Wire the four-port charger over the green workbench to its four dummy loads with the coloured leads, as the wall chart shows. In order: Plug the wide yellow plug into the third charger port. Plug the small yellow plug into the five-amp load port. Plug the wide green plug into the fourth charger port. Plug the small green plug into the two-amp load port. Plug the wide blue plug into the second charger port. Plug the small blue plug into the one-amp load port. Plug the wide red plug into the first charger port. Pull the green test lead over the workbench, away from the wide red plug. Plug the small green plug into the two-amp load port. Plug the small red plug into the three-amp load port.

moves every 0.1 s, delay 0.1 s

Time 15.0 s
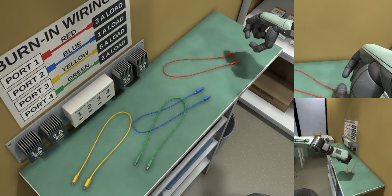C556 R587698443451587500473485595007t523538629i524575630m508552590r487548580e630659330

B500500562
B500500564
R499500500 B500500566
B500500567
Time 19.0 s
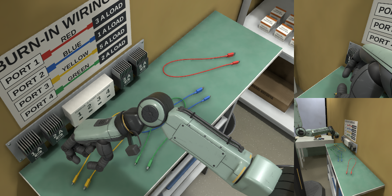C556 R462699333471587461407484535007t523538629i524575630m508552590r487548580e579659300

R507513509500501500500
R507516510500501501500
R506521510500501501500
R505524510500502500500
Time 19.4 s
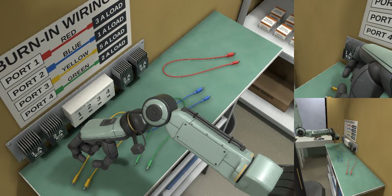C556 R465705337470587461408484535007t523538629i524575630m508552590r487548580e579659300

R504526509
R504526507500502500500
R503521505
R502515502
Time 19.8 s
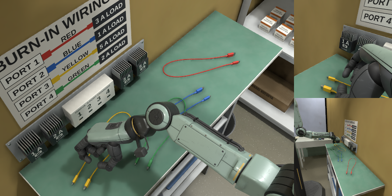C556 R467717341469587461409484538007t523538629i524575630m508552590r487548580e578659301

hold
R500502500
hold
hold
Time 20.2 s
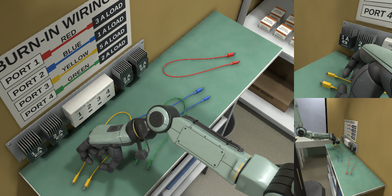C556 R467720341469587462409484538007t523538629i524575630m508552590r487548580e578659301

R495505500
R490510499
R490511499501499499500
R493509500
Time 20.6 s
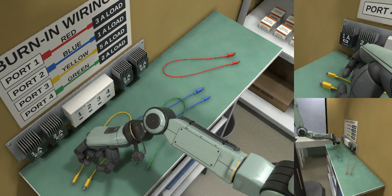C556 R464723341469587462409484538007t523538629i524575630m508552590r487548580e576659303

R496504500
hold
hold
hold
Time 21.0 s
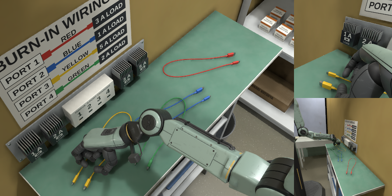C556 R463724341470587462409484537007t523538629i524575630m508552590r487548580e574658304

R497501494
R495503487
R494507483
R494510484499500501500
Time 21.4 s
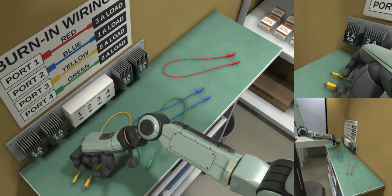C556 R461726337470588462408485537007t523538629i524575630m508552590r487548580e574658303

R496512489
R498512495
R499510499
R500508500
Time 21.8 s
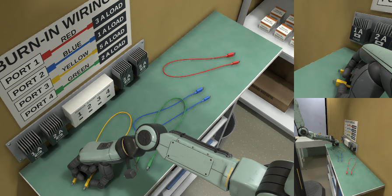C556 R460731333469587461409484537007t523538629i524575630m508552590r487548580e573658303

R500506500
R501508499
Rt499499501
R500508499
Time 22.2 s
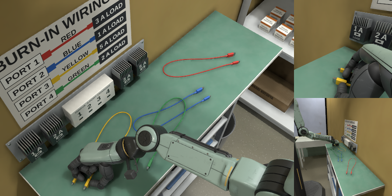C556 R460731333468587462409483537005t524539628i524575630m508552590r487548580e573658303

Rt498498502i499501501
Rt497498502
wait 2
R500508499500500499500t498502501i500497501
Rt498503501i500496501
Rt499503501
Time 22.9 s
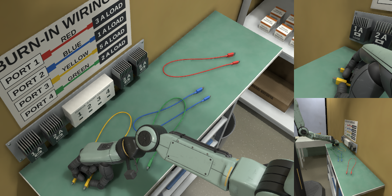C556 R460731333469587462409483537005t524539628i524574630m508552590r487548580e573658303

Rt499503500i500495500
Rt499503500
Ri501495500
Rt499503500
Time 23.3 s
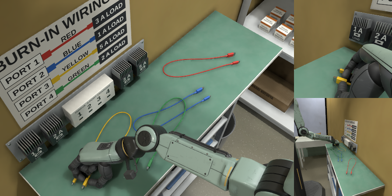C556 R459731334468587462409483537000t523543628i524570630m508552590r487548580e573658303

Rt500499500i499500500
Rt500501499i500499499m500500499r500500499
Rt500503498i500496498m500500496r500500497
Rt500505498i501495498r500500496
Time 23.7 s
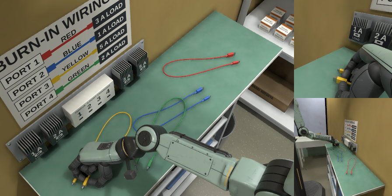C556 R459731334468587462409482538000t523543628i525569630m508552590r487548580e573658303

Rt500504498m500500496r500500496
R502505498m500500496r500500496
R502500497m500500496r500500497
R501493498m500500496r500501497
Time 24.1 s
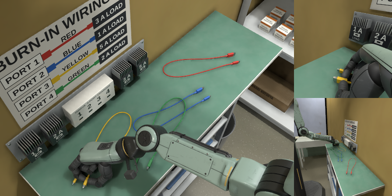C556 R460731334468587462409483538000t523545627i525568629m508553584r487548574e573658303

R500483499i500496499m500500496r500501497
R500479500t501503499i500497499m500500496r500501497
R501482500t501501500i500499500m500501497r500501498
R500488500t500502500m500501499r500502499
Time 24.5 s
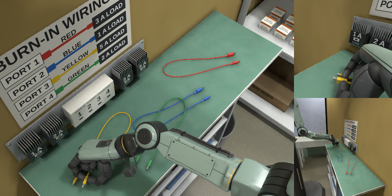C556 R460725333469587462409484537000t522544628i525568630m508553579r487549570e575659302

Rt500502500m500500501r500501501
Rm500500502
Ri500498499m500500502
Rm500500502r500499501
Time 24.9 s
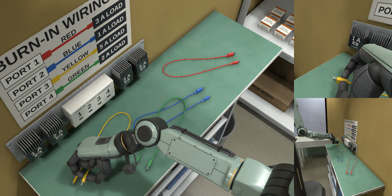C556 R460722333469587462409484537000t522544629i525568630m508553579r487551570e576659301

hold
hold
R502494501497502499500t501503498i501497499m500500501r500500501
R504488503494504499500t501507497i501494498
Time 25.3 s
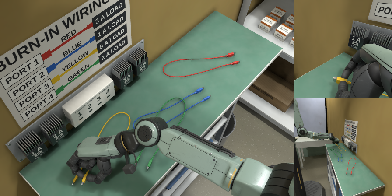C556 R460722333469587462409484537000t522544629i524568630m508553580r487550571e576659301

R507486505491506498500t502510495i502491496m500500498r500501499
R509487506487508497500m500500497r500501497
R509489507485510497500m500500497
R509491507485510497500i501491495m500501497r500501497
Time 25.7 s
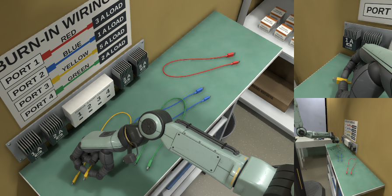C556 R463717335468582453412493548000t523545628i525567630m508553579r487551570e577659301

R510493508485510497500
R510494508486510497500
R510494507486510496500
R510494506485509496500t502510495
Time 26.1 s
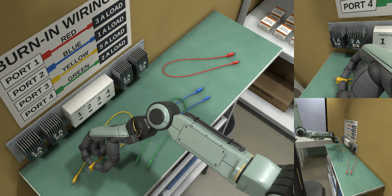C556 R467713338463571440421510561000t522545628i525567630m508554576r486551568e579659301

R509495507486509496500
R509496507486510496500
R510496507486510496500
R510496507486510497500
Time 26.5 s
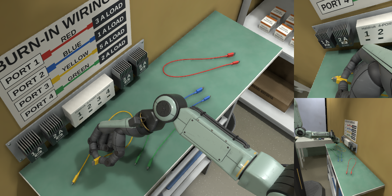C556 R471710341457559432432529568000t522545628i525567630m508554576r486552568e580659301

R509496507486510497500
R509496507486510496500
R509496507486510495500
R509497507486510496500
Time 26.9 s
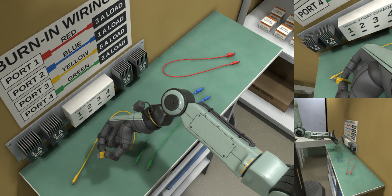C556 R475707344449546428446547569000t522545628i525567630m508554576r486552568e581659301

R509497507486511496500
R509497507486511496500
R509497507486510496500
R509497507486510495500
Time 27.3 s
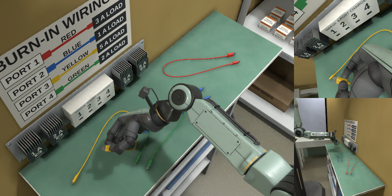C556 R478705347439534429461565565000t522545628i525567630m508554576r486552568e582659300

R509497508486510495500
R508498507486510496500t502511495i502490495
R508498507487510496500t502510495i502491495
R509498507487510495500
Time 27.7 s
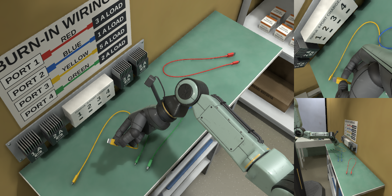C556 R482704351430523433476581554000t522545628i525567631m508554576r486552568e582659300

R508498508486511495500t501510495
R508498508486511495500i501490495
R508499508487510495500
R507499508487510495500
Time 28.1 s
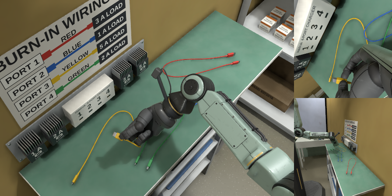C556 R485703354421516440488591540000t522545628i525567631m508554576r486552568e582659301

R506499508486510495500
R507499509487511495500t502511495i502489494
R507500509487511495500t502513493i503487493
R506502509487510495500t502515492i503485491
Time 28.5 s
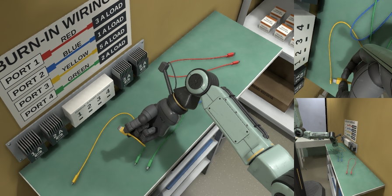C556 R488702359413511453503598519000t522545628i524567631m508554576r486552568e582659302

R504503511487510495500t502512494i502489494m500500499r500501499
R502505512487510494500t501510495i499490495
R499507511491507496500t502511495i500489494
R497507509495504498500t502513493i501487492
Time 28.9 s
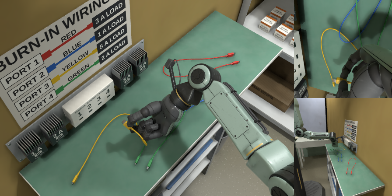C556 R490703364407511465512599497000t522545628i526567631m508554575r486552567e581659305

Ri502487492
R500501501t502510495i502490494
hold
hold
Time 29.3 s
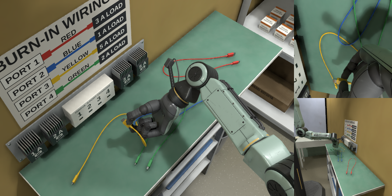C556 R489705367406511468514599492000t521545629i524567631m508554575r486552567e580658307

R494500506500500499500r500499501
R487500511
R483500515t502512494i501489493
R482500517t502510495i501490494
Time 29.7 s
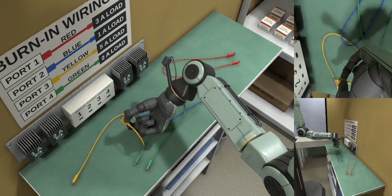C556 R486705369406511468515599492000t522545629i526567631m508554575r487552567e578658310

R485500514t502512494i502489493
R490500510t503514493i503486492
R495500505t502513493i502487492
Rt501510495i500490494
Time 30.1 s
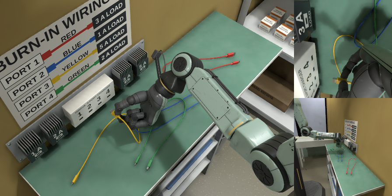C556 R480706375406511468515599492000t522545629i526567631m508554575r486552568e573656318

hold
hold
hold
R495503505
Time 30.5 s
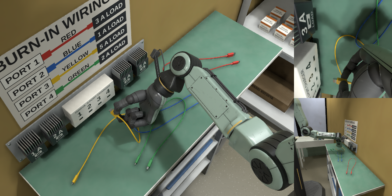C556 R479706375406511468515599492000t521545629i525567631m508554575r486552568e572656318

R489506511499499501500
R486508514t503511494i502488493
R486509515499499500500t504514493i503486492
R489508511500499500500t504516492i503484491
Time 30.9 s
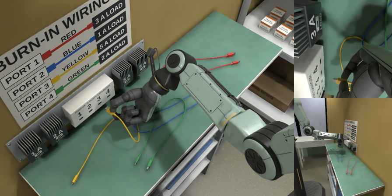C556 R476707378406510467514599491000t521545629i525567631m508554575r486552568e569653324

R493506506t504518490i503483489
R497503502t503519489i501481488
R500500500i502482488
Rt504515492i503485491m500501499r500501499
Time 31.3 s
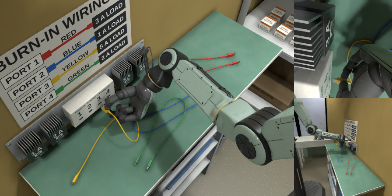C556 R472711382406509466513599491000t521546629i525567631m508554575r486552568e565651330

Rt503510494i502489493
Ri502489494
R500500502m500499501
R500501505t503511495
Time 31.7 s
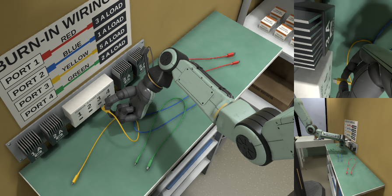C556 R472711383406510466514599491000t521545629i524567631m508555574r486552567e565651329

R499501506
R498500505
R498500503
R498500501
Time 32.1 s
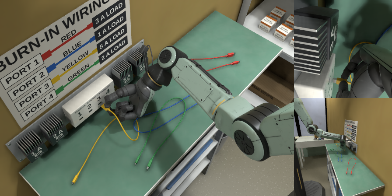C556 R471711385406510466514599491000t521545629i524567631m508554575r486552567e564650332

R498499500
R497499500t503513493i503488492r500499501
R496500499t503515492i503486491
R496500500t503517491i503484490
